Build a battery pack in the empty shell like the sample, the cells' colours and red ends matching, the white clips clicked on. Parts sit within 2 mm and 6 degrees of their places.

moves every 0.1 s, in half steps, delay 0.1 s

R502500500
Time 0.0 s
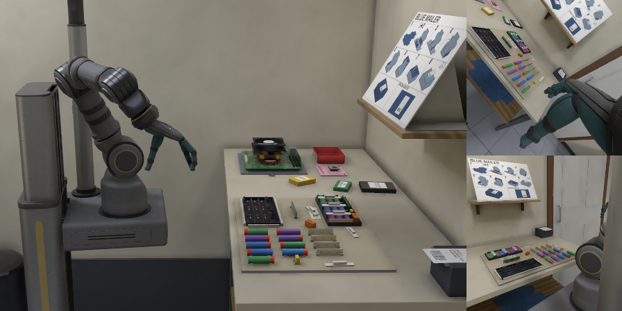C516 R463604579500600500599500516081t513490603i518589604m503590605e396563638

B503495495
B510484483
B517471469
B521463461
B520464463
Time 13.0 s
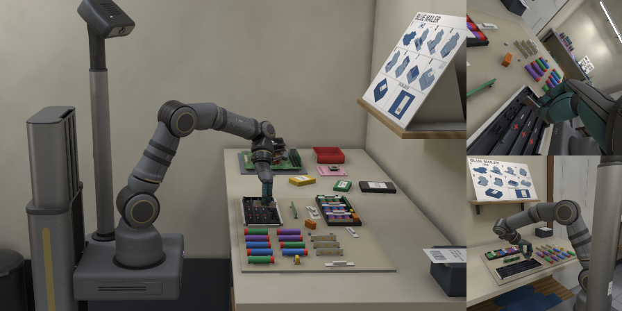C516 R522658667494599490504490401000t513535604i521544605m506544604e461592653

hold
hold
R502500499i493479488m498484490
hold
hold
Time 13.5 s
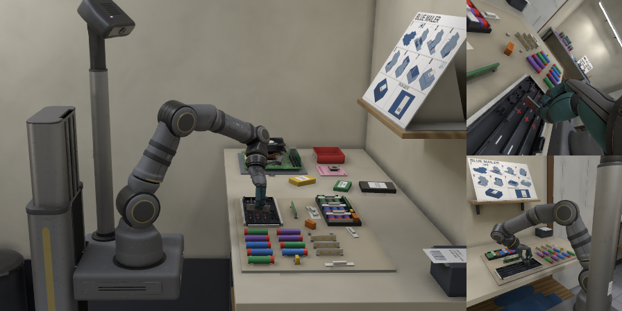C516 R518661670492599489504490401000t513535604i521544605m505544604e461592654

R500502500502502499500
R498504501506504500500
R499508498
R500508496504502499500
R503508497
R506504498
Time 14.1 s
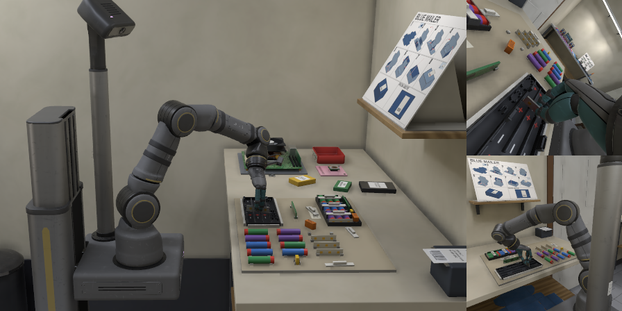C516 R518663670493599492503492400000t513535604i521544605m505544604e461592653

R504504499
R504506499501500497500
R502508499500500496500
R499508498501500491500
R497504499500500489500
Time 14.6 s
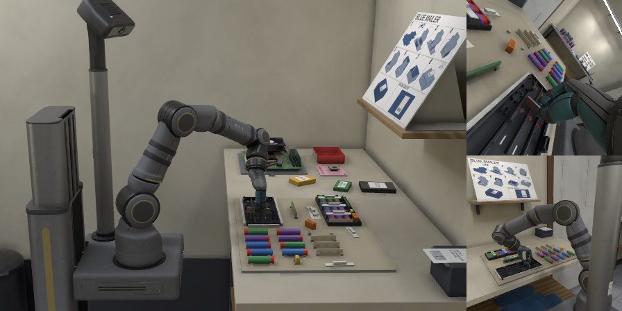C516 R519664670495600492502492400000t513535604i521544605m505544604e460592653

R497502499501500487500
hold
hold
hold
Rt505527485i495483491m499488493
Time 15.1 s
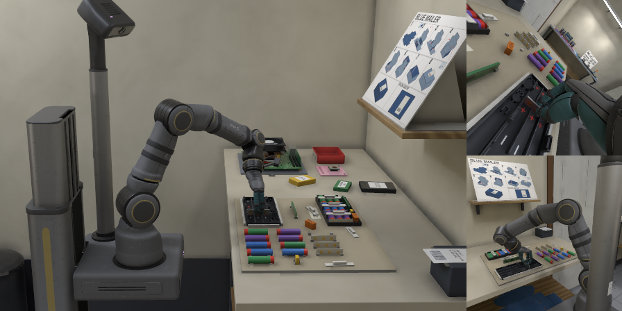C516 R518665670501600493502493400000t513535604i521544605m505544604e458591653

Rt501510496i498494498m500496498
Rt500499500i500501500m500501500
Rt500499500
Rt500499500i500502500m500502500
Rt500499500i500502500m500502500
Rt500495500i500507500m500506500
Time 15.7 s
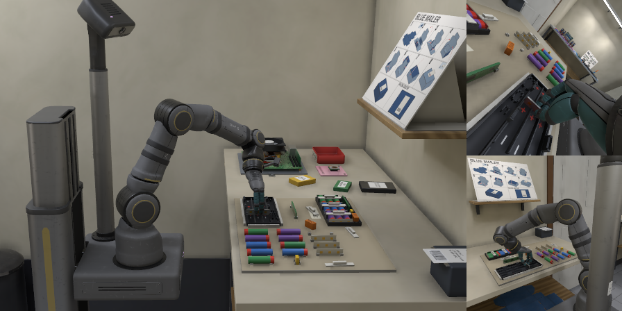C516 R518665670501600493502493400002t513532604i521546606m505547605e458591653

Rt500488500i500511499m500511500
Rt500490500m500509500
hold
Ri500502500
hold
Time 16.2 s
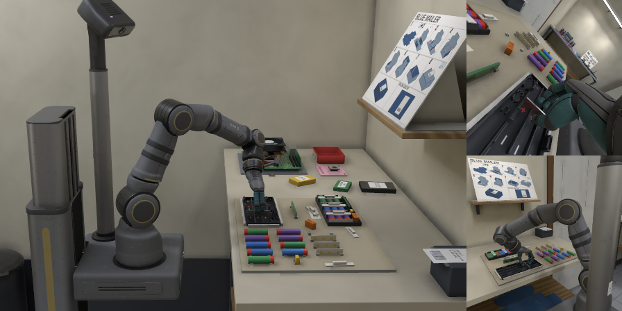C516 R518665670501600493502493400023t513522604i520557605m505557605e458591653

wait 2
R499498498
R499496498
R499492498
R502484499
R505474496
R517462483
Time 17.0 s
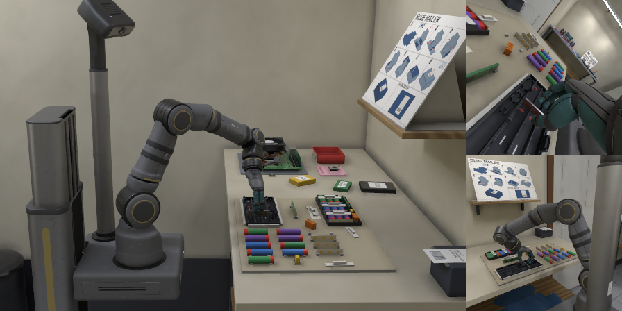C516 R518663670501600493502493400023t513522604i520557605m505557605e458591652

R537456461502500499500
R565460433
R586472410504498500500
R600486397
R606494390504498500500
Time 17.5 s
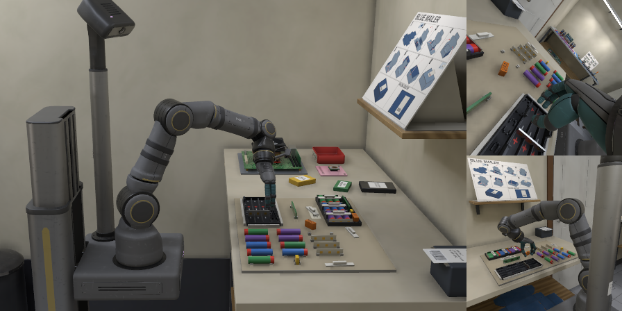C516 R528655660501600494502494400023t513522604i520557605m505557605e459591650

R606500390504500500500
R606504390504498500500
R600510397504498500500e569544472
R589516407
R569526427
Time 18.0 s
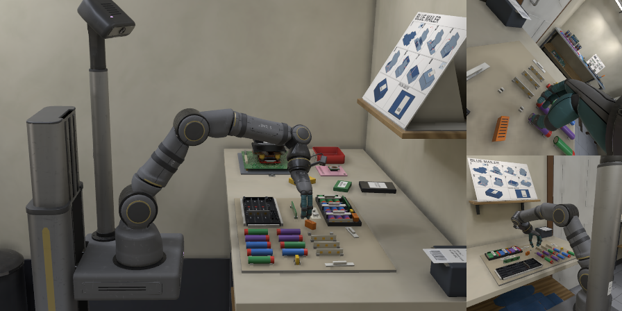C516 R551655637500600498503498400023t513522604i520557605m505557605e472598646

R548530450502498499500
R526524473
R510512488502500499500
hold
R500500500
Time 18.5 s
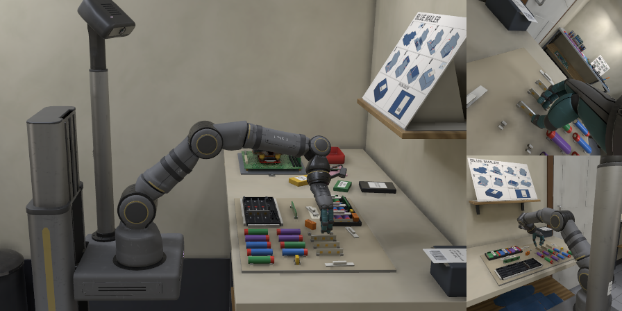C516 R561660626499600500504500400023t513522604i520557605m505557605e480604642

hold
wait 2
R500512500t500505500i500496500m500496500
R498524501500498500500
R498532501i500496500m500496500
R497526499t500504500i500495500m500495500
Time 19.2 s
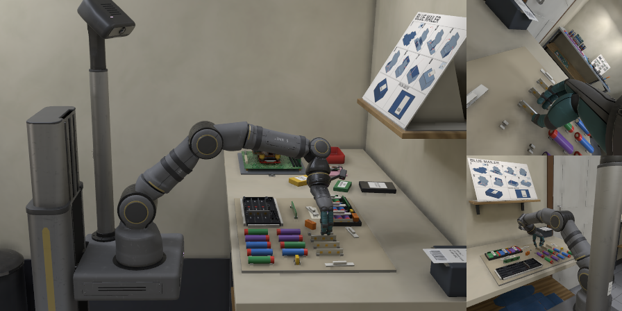C516 R561662627500600500503500400018t513524604i520555605m505555605e480605642

R499516498
Rt500503500i500495500m500495500
Rt500503500i499495500m500495500
Rt500503500i499495500m500495500
Rt500504500i500495500m500495500
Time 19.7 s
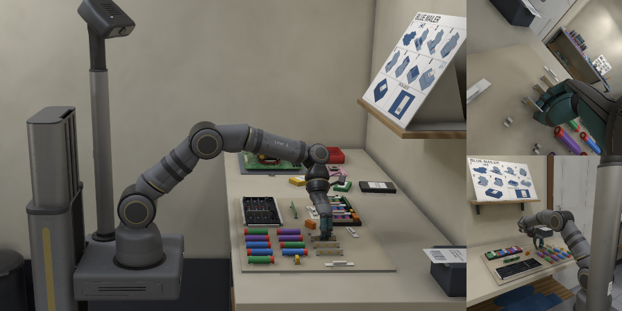C516 R561666626500600500504500400007t513529604i520548605m505548605e481605642

Rt500504500i500495500m500495500
R500500500t500504500
Rt501513495i498493497m499494496
Rt503527486i496487493m499488492
R500500500t506536476i495482489m498483487
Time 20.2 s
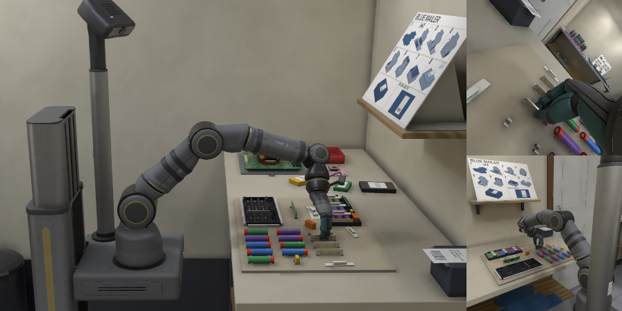C516 R561666626500600500504500400000t513532605i520544606m505544606e481605642

R500492500t506534477i495481489
R500484500t506533478i496480489m500481488
R500470500t505533479
R497460503i495480489
R485454518
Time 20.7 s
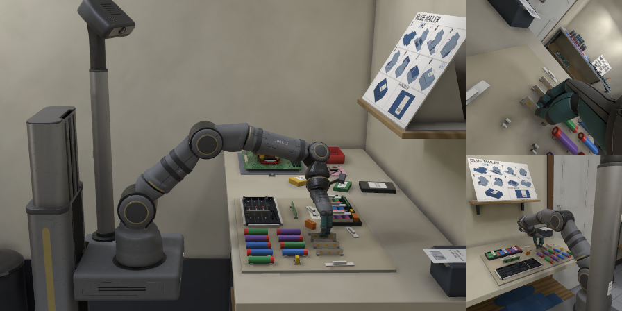C516 R561664627500600500504500400000t513535603i520544605m505544605e480604642

R470456541498500501500
R448466573497500503500
R429476601495500504500
R417488616493500505500
R413494622493500505500
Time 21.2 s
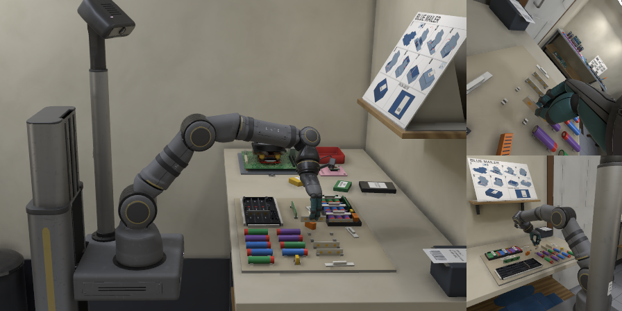C516 R553655638499600498504498400000t513535603i520544605m505544605e474599646

R413498622494500507500
R411500623496500506500
R412502625496500506500
R413504622495500504500
R419510614496500506500
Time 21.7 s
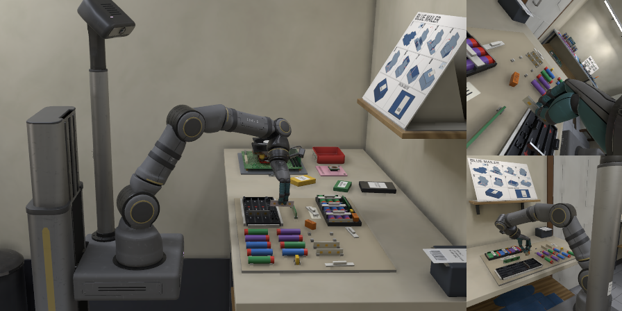C516 R531655668495600493505493400000t513535603i520544605m505544605e465595655

R427518602496500506500
R444528579496500506500e509516531
R462536553
R480528527
hold
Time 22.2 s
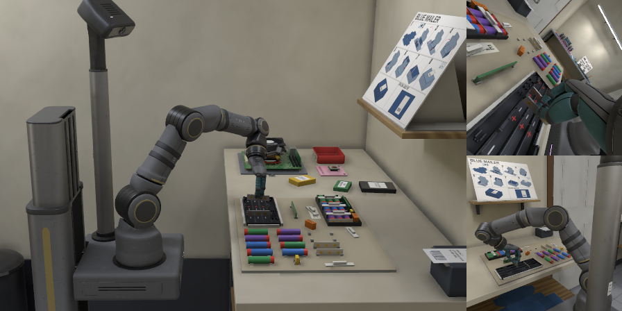C516 R518659686492599489505490401000t513535603i520544605m505544605e466598661

hold
hold
hold
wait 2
R504502499497500503500
R504504500496498506500
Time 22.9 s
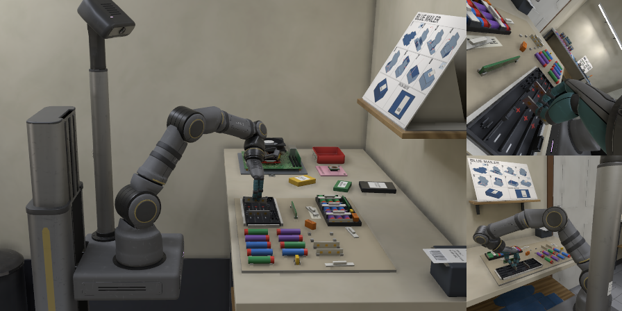C516 R517661688492599489505490401000t513535603i520544605m505544605e466598662

R506508498496498506500
R502508495
R504506494
R506504498
R506504500499500498500
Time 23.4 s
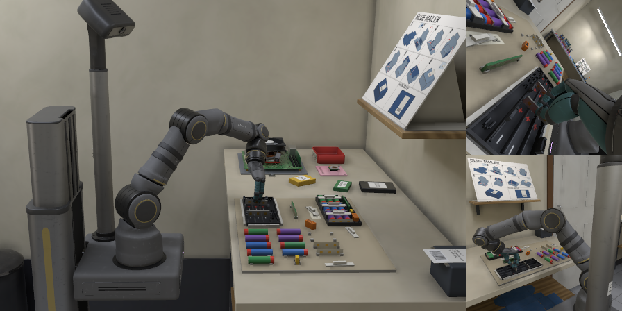C516 R518663687489599487506488401000t513535603i520544605m505544605e468600663

R502504499
R501506497500500494500t505532480m498481487
R499506498501500491500
R499506498501500487500
R497504499501500487500
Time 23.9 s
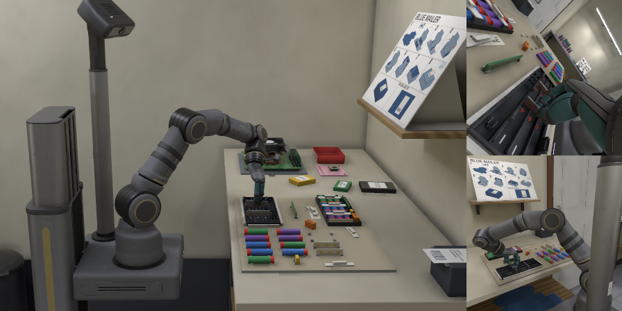C516 R518664687493599487506487401000t513535603i520544605m505544605e467600663

hold
hold
hold
Rt503525486i496484492m498485490
Rt501509497i499494498m499495498
Rt500499500i500501500m500501500
